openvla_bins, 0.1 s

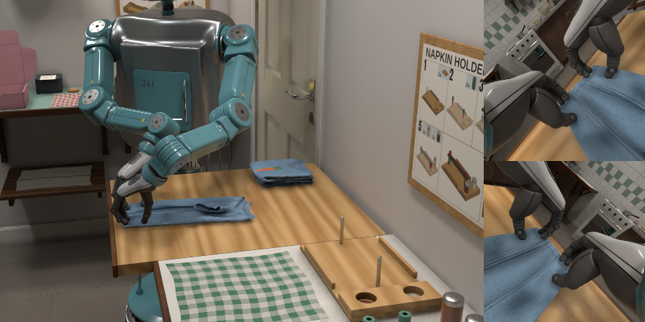R -288 115 1684, 5 98 20, -87 14 -47, 30, tips 15 24 124, 21 69 125, 4 69 125. L -272 147 1596, -1 91 42, 100 5 -8, 31, tips 15 -24 124, 21 -70 125, 4 -69 125. Base. Camera 684, -1 -94 -33

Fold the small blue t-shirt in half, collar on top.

129 128 128 128 128 128 60 128 128 128 128 128 128 128 128 128 129 128 128 128 128 128 59 128 128 128 128 128 128 128 128 128 128 128 128
